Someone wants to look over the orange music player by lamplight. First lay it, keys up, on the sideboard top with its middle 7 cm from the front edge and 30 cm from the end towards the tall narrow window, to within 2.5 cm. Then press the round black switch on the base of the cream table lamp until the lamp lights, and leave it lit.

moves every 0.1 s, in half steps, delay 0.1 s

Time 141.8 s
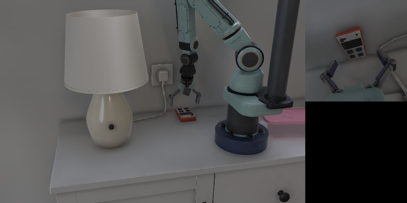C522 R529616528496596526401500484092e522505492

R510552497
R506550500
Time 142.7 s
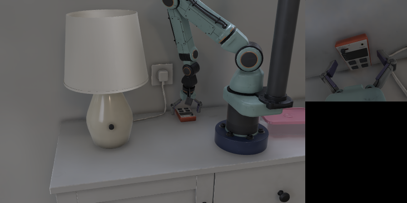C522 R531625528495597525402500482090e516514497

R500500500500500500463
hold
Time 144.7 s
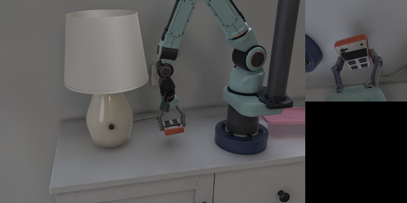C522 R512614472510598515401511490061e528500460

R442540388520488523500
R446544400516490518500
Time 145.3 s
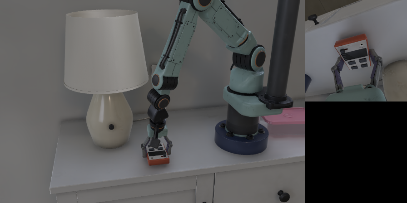C522 R500624451496597526401500484061e525512443

R496508495500500500500
hold
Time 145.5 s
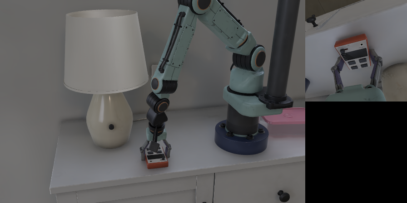C522 R500625450496596526401500483068e525513442

hold
hold
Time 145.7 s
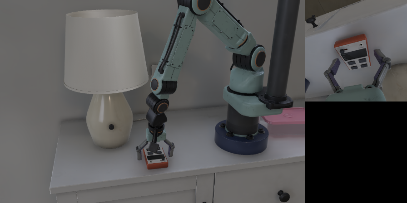C522 R500625450496597526401500484084e525513442

hold
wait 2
R495482497503500501500
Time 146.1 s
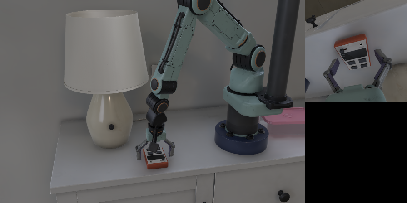C522 R500625451496597526401500484084e525513442

R487460493509498501460e525480494
R470440493520498504460e535478485
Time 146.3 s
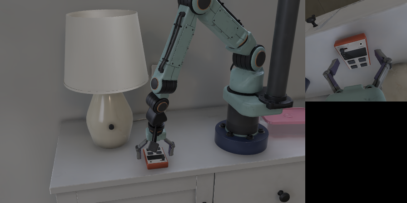C522 R499622450495596527401500484084e526511442

R456430495532496507460
R441428498540496508500
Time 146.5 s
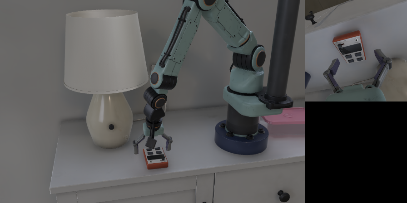C522 R496616450494593535402500483073e529509440

R433432500545496509460
R424440505545496509460
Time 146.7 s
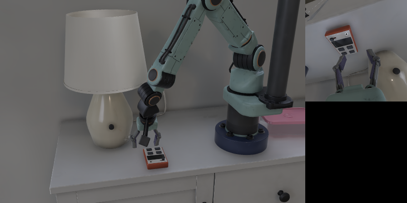C522 R490610450491588547402500481044e531511437

R418448511545496509460
R417456516543496510460
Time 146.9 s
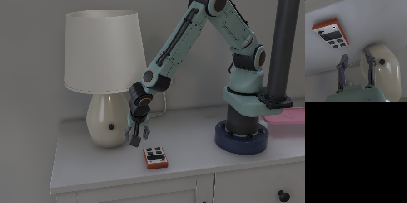C522 R483605450488581558402500480028e532515432

R421464516540496508471
R436472516532498507500
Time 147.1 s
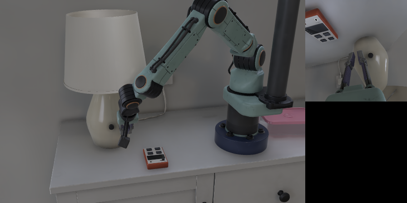C522 R476601452485572568402500479000e531521428

R452482515523498505500
R472492511
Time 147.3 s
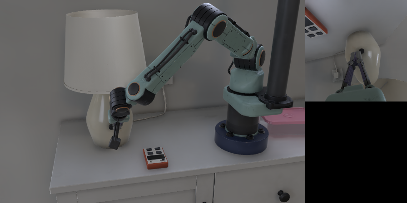C522 R471600453484566573402500479000e530526425

R487498506507498502500
hold
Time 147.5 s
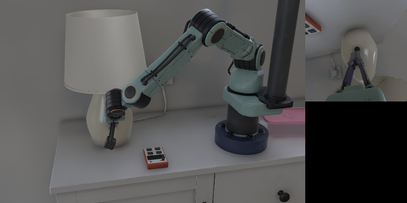C522 R469599454483565574402500478000e530527425

hold
hold
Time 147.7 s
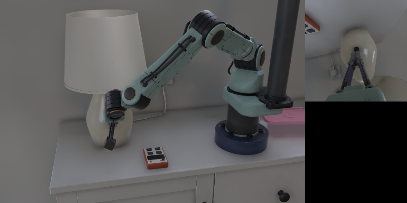C522 R469599454483564575402500478000e530528424

R501502502
R499506503
R499510504
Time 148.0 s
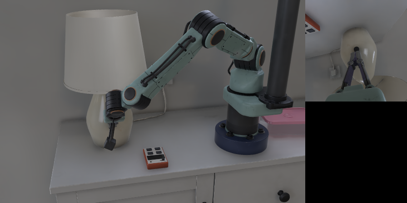C522 R469600454483564575402500478000e530528424

R497512505
R498512507
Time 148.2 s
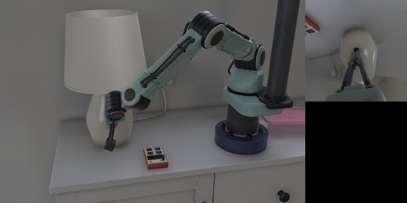C522 R469601455483564575402500478000e529528425

R498514507
R499514504
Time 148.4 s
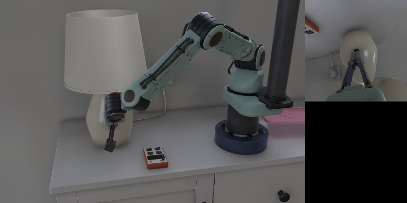C522 R469602455483564575402500478000e529529425

R499514504
R497512505
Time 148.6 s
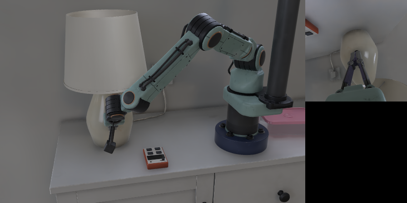C522 R469603456483564575402500478000e528529425

R498512507
R498508507
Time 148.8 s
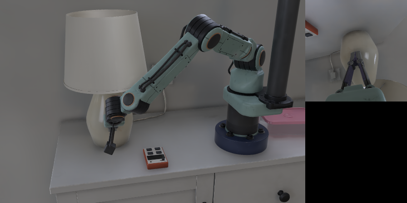C522 R469604456483564575402500478000e528530425

R499506509
R499502509
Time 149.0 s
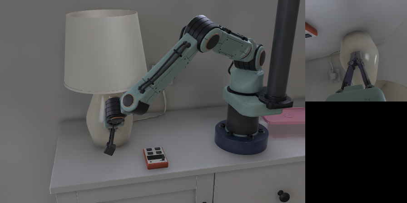C522 R468605457483564575402500478000e527530425

R499500509
R499500509
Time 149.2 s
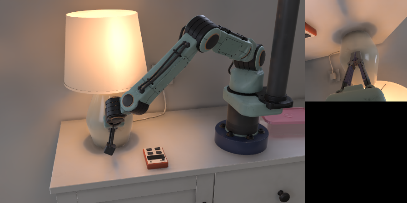C522 R468605457483564575403500478000e527530425

R497500511
R500500500
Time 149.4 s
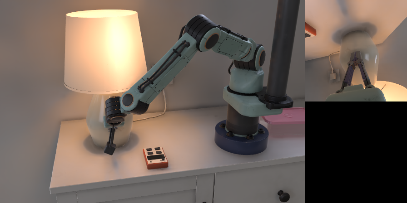C522 R468605457483564575403500478000e527530425

hold
hold
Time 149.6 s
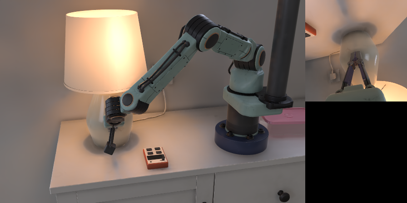C522 R468605457483564575402500478000e527530425

hold
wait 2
R505498475500500500540
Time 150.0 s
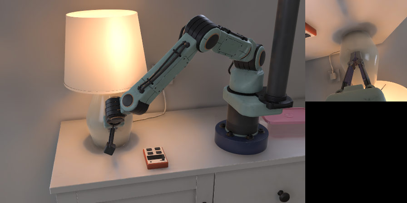C522 R468605457483564575402500478000e527530425

R512494446500500500540
R519484412500500500540
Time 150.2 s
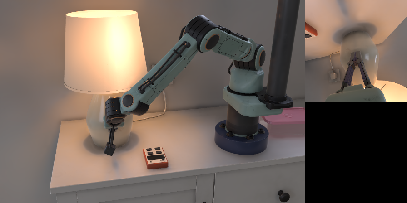C522 R469604454483564575402500478004e528531424

R525474398500500500540
R521468407500500500540
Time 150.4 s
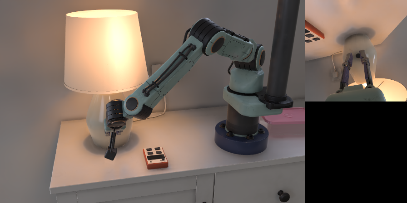C522 R471602445483564575402500478039e531532421

R517470428500500500540
R510482459500500500535
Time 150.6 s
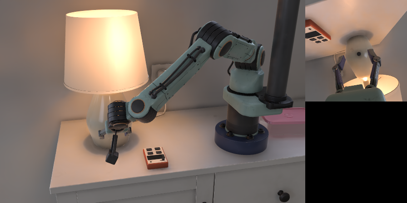C522 R473600438483564575402500478071e534533419

R505492482
R501498496
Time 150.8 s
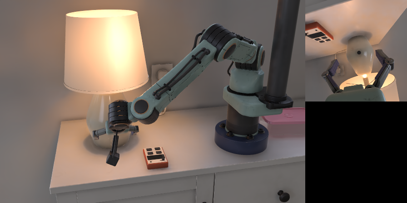C522 R473598435483564575402500478092e535534418

hold
hold
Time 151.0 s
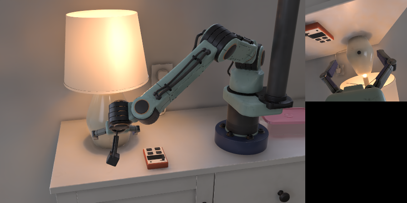C522 R473598435483564575402500478092e535534418

hold
hold
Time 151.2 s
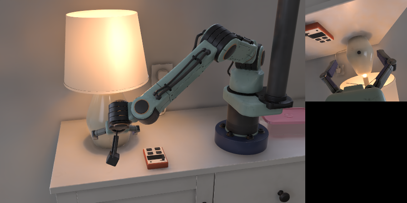C522 R473598435483564575402500478092e535534418

hold
hold
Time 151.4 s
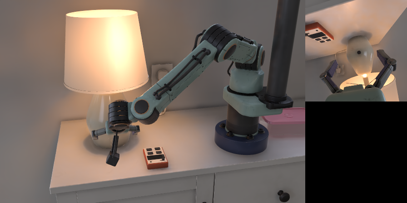C522 R473598435483564575402500478092e535534418

hold
hold
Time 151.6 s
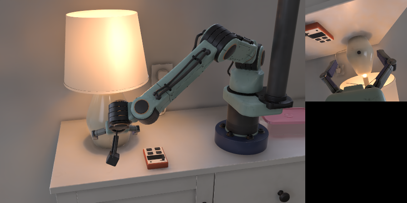C522 R473598435483564575402500478092e535534418

hold
hold
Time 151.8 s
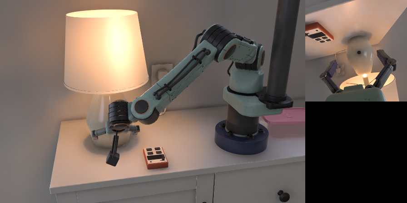C522 R473598435483564575402500478092e535534418

hold
hold
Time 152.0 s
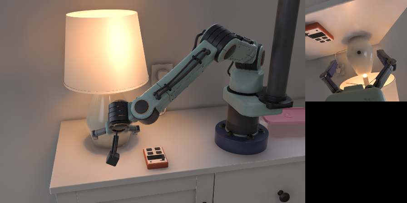C522 R473598435483564575402500478092e535534418

hold
hold
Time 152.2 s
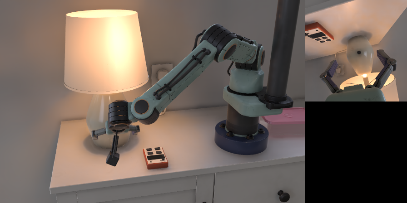C522 R473598435483564575402500478092e535534418

done
